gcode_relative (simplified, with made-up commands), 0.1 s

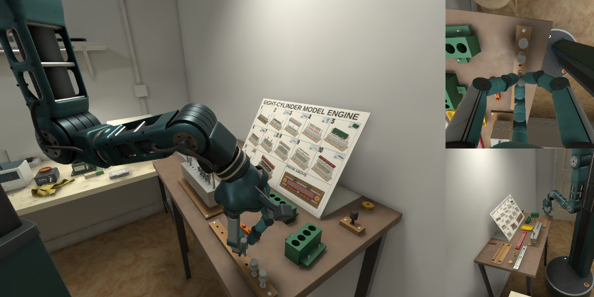R 134 -317 80, 0 0 -100, -46 89 0, 10, tips 0 -12 152, 14 8 152, -11 6 152. Base. Camera -158 -415 395, 85 38 -37, 38 -92 -7

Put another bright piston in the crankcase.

G91 G1 X14.0 Y5.0 Z13.2 A0.0 B0.0 C3.2 S0.0
